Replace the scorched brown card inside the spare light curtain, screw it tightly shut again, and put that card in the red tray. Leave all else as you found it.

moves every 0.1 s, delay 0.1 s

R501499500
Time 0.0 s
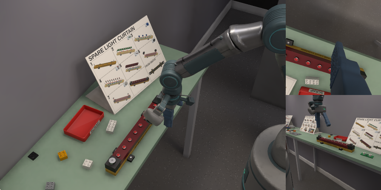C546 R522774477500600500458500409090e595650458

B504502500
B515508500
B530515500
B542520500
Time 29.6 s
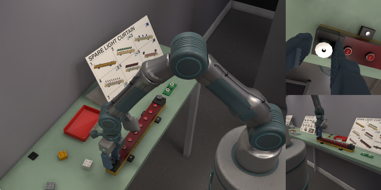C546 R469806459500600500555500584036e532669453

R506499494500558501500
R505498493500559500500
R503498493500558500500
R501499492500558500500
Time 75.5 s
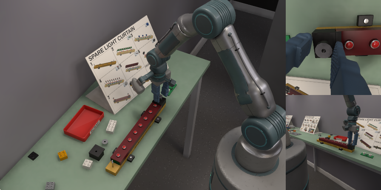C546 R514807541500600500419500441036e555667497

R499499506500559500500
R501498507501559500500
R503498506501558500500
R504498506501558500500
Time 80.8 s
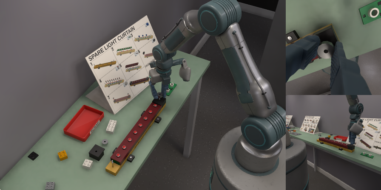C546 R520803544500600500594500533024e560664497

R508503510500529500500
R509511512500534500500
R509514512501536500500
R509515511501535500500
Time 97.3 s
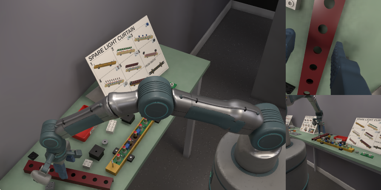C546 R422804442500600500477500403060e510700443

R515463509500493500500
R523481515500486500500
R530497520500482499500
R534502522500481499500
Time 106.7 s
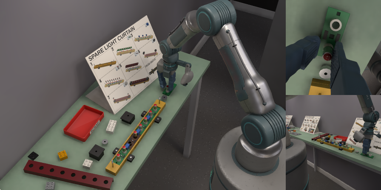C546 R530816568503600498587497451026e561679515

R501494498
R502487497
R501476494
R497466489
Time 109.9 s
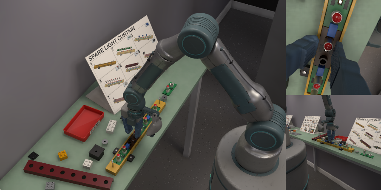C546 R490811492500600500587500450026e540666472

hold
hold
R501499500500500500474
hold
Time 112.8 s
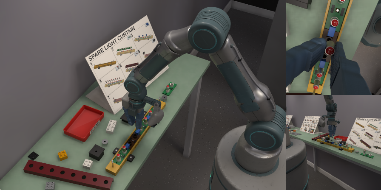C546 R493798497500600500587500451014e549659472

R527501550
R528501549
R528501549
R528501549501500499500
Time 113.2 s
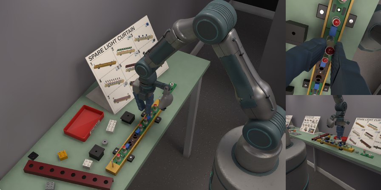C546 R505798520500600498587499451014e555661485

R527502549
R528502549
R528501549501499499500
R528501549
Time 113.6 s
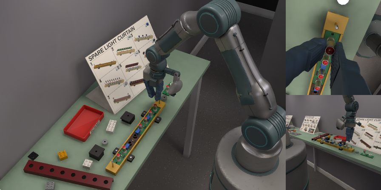C546 R515799539501600498587498451014e558663493

R527502549
R526502549500500499500
R526503548
R525508544501500499500
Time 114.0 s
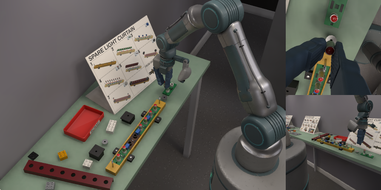C546 R527801562502600497587497451014e564670508

R522515537501500499500
R513521523
R505522509
R501514500
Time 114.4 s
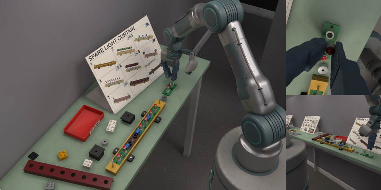C546 R535808576503600497587496452014e565677516

R500504498
hold
hold
hold
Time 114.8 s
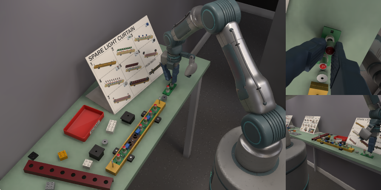C546 R535811576503600498587497452014e565678517

hold
hold
R500498497
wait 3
R500503499
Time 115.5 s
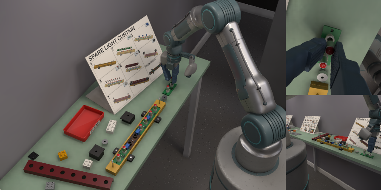C546 R535810575503600498587497452014e565678516

R500507499
R500508499
R500506499
R501506499
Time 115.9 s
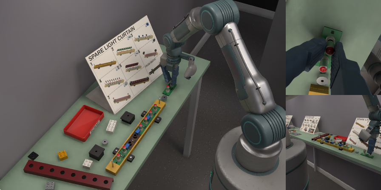C546 R534814575503600498587496452014e564679518

R501506499
hold
R500500499
hold
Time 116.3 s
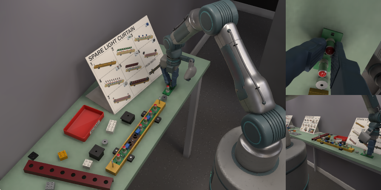C546 R534816576503600498587497452014e563681519

hold
R501499499500500500512
hold
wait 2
R501494498
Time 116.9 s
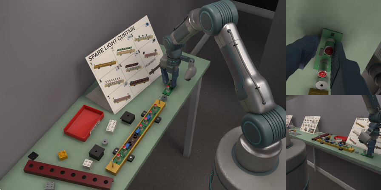C546 R535816576503600498587496452026e563681519

R502486497
R501472496
R499459493
R492460483500500499495
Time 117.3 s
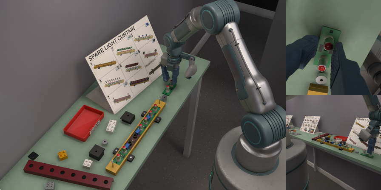C546 R535811575503600498587496452026e565678516

R483474466499500497500
R476489453498500496500
R473496448497500495500
R474499447497500495500
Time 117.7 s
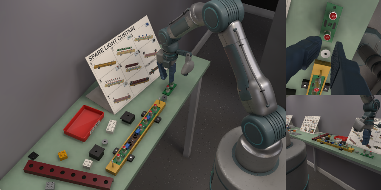C546 R529799563506600497587493451021e563669506

R474500447497500496500
R474500447497500497500
R474500448497501496500
R473500448497501496500
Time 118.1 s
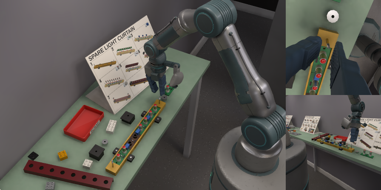C546 R517800542512599493586486452021e555667497

R473499447497500496500
R473499447497500497500
R473500447497500497500
R474501449497500496500
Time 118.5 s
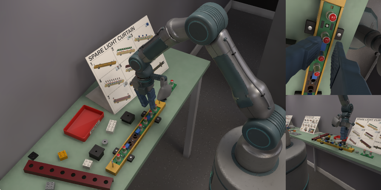C546 R506800520518598490585479452021e547667487

R475502450497500496500
R480508461
R488516476498500499500
R495517490
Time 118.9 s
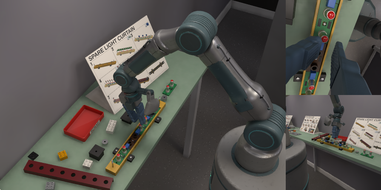C546 R496802500524596488584473453021e539669478

R499510498
hold
hold
hold
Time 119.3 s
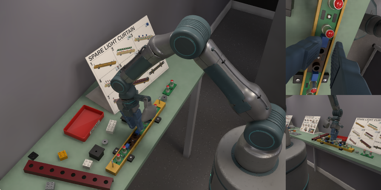C546 R494806498524596486584472453021e536672479

hold
hold
R501499501
hold
hold
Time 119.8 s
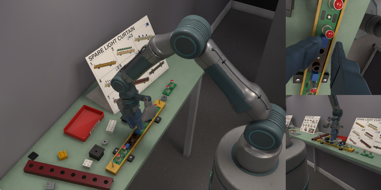C546 R494806498524596486584472453021e536672479

hold
R501508499
R501517499
R500521500
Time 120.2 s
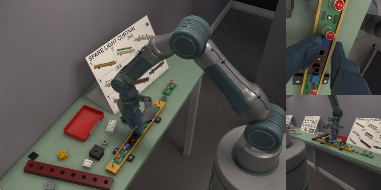C546 R495810498524596486584472453021e534674480

R499517501500499500500
R500509500
hold
hold
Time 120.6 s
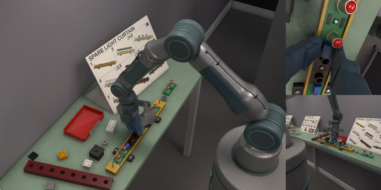C546 R494815499524596486584472454021e532677481

R501500499500500500479
hold
hold
hold
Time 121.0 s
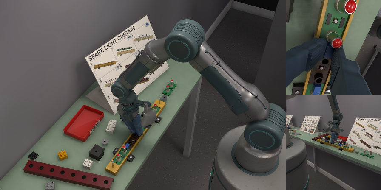C546 R494815499524596486584472454013e532677481

R501497500
R501487500
R501477499
R502472499
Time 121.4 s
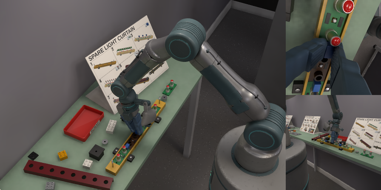C546 R494812499524596486584472454013e532676480

R501475499
R501484500
hold
hold
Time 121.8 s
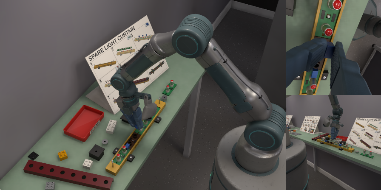C546 R494804498524596486584472454013e537671478

hold
R496492492500505500500
R489486483500510500500
R479488470500517500500
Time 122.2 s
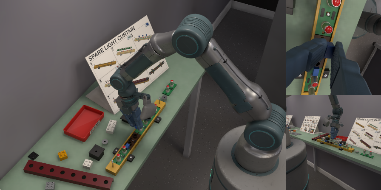C546 R493802497524596485582472450013e537671478

R473496460500524500500
R469501455499528500500
R467502454499529500500
R467502454499529500500
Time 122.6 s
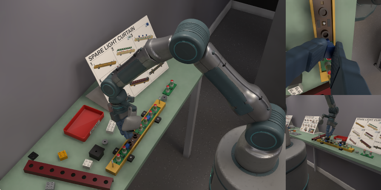C546 R481801481518596479560472425013e534671472

R467502454499529501500
R468501454499529501500
R467501455499529501500
R466501455499529502500
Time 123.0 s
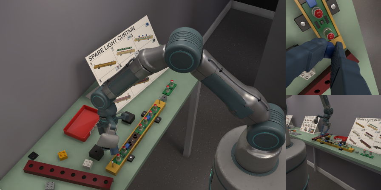C546 R467802461509596473524471407013e530673464

R467502455498528502500
R469505458498528502500
R473510463499525501500
R483516476499516501500
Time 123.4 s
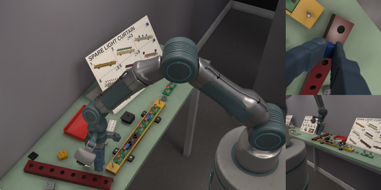C546 R454804443497595470486470406013e526676456

R492519489
R498513499
hold
hold
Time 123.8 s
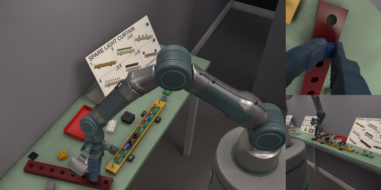C546 R450811439493595470478469407013e522680452

hold
hold
hold
R501502501
R500504501
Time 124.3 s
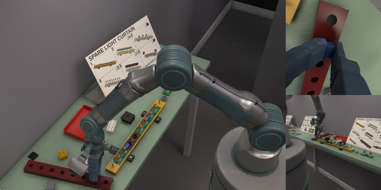C546 R450811439493595470478469407013e522681452

R500506501
R501505500
R502503500
R501500500
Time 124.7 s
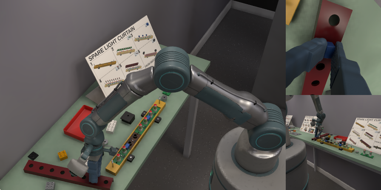C546 R450813439493595470478469407013e521682453

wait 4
R502498501
hold
hold
hold
R502499500500500500510
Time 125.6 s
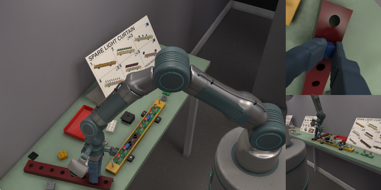C546 R450813439493595470478469407013e521682453

R502499500500500500508
hold
R501498501
R501493501
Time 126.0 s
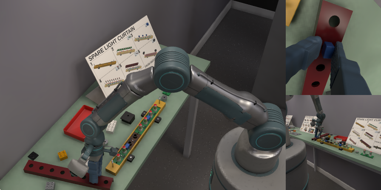C546 R450813439493595470478469407021e521682453

R501484500
R505476504500496500500
R513473512501488500500
R522477524501478500500
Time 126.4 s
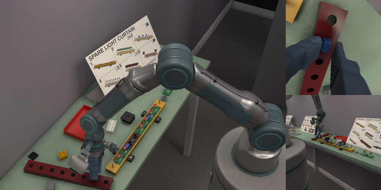C546 R451807440494595470482470406021e523679453

R530486534500469500500
R535494540500463500500
R537497543501461499500
R538497542501461499500
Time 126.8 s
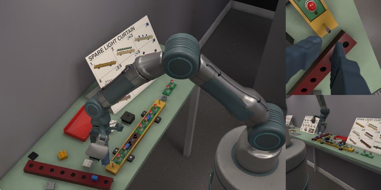C546 R463802454507596471525470408021e527675459

R537497542501461499500
R536498542501461500500
R535499541501461500500
R528504533502468500500
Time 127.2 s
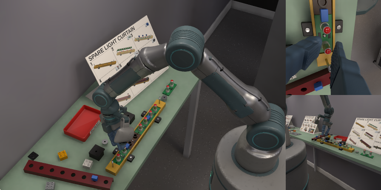C546 R477801471520596480570472435021e531672465

R517513520501482499500
R508515509501493499500
R503509503
hold
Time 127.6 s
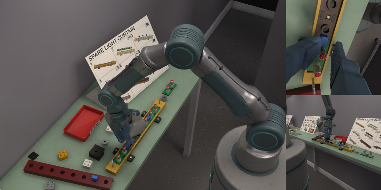C546 R483806479524596486584472453021e531673468

hold
hold
R501509500
R500518500
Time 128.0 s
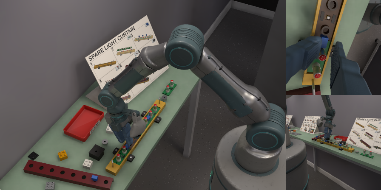C546 R483807479524596486584472453021e530674468

R500521500500499500500
R499516500
R501509500
hold
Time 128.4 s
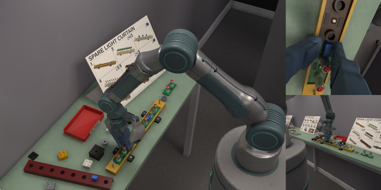C546 R483815479524596487584472453021e526679469

hold
R501499500500500500479
hold
hold
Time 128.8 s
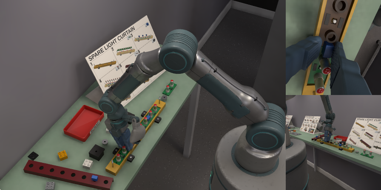C546 R483815479524596487584472453019e526679469

hold
hold
hold
R501497500
R501488500
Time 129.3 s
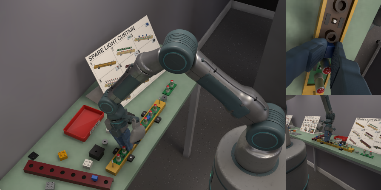C546 R483815479524596487584472453013e526679469

R501477500
R502472500
R502475500
R501484500
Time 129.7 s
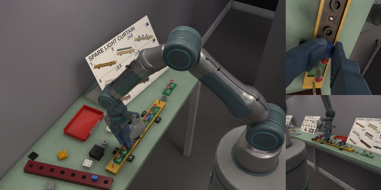C546 R483808479524596487584473453013e530674468

hold
hold
hold
R500487496500502500500
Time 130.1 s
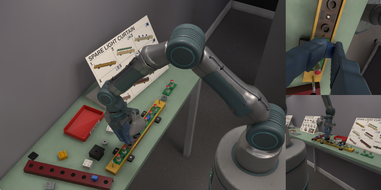C546 R483804479524596487584472453013e531673468

R497478491500506500500
R491482479500517500500
R485494467500529500500
R480501460499536500500
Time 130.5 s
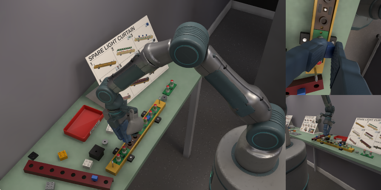C546 R480798473522596483575472440013e533670464

R478502457499537500500
R478503457498538501500
R478503457498538501500
R479503458498538501500
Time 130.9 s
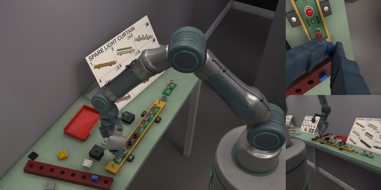C546 R472799457513596474539471413013e532670460

R479504460499537501500
R481510465499533501500
R485516472499527501500
R491521483499516502500
